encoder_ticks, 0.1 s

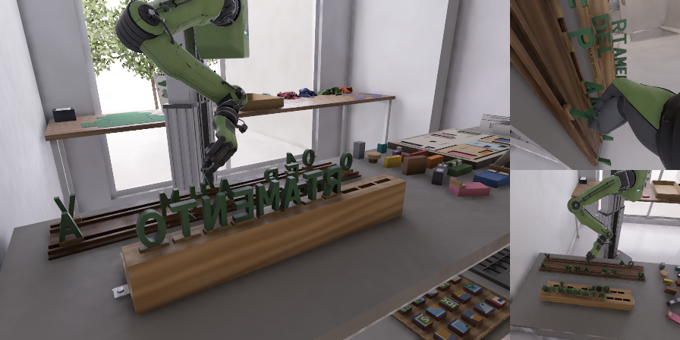R joints -57 67 124 -97 84, 126 -522 73, -54 -46 -71, 64 -76 0, 1, tips 15 35 124, 16 59 125, 6 43 72, -10 40 64. Torso joints 738. Base. Camera 385 -1235 321, -18 93 -32, 98 18 -3
1397,2815,3458,944,3001,1,15,35,124,16,59,125,6,43,72,-10,40,64,738,0,0,2048

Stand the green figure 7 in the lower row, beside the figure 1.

1399,2813,3458,942,2999,0,15,37,124,16,58,125,6,43,72,-10,40,64,754,0,0,2048
